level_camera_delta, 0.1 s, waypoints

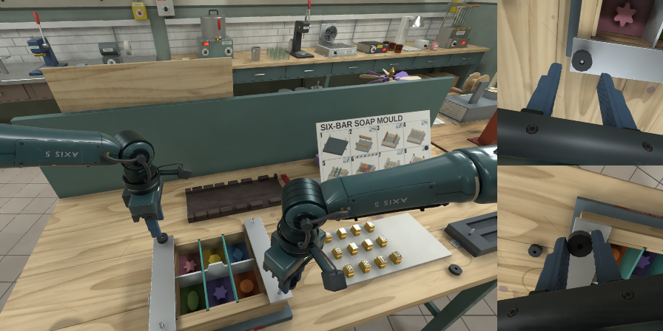R 82 462 252, 1 100 -1, -75 0 -66, 25. L -216 450 383, 0 100 1, 18 1 -98, 40. Base. Head 0 36. Camera 594, 0 59 81, 100 0 0

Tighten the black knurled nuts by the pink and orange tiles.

R483510500500495501476 L500499500500501500500 B500500500 E501498
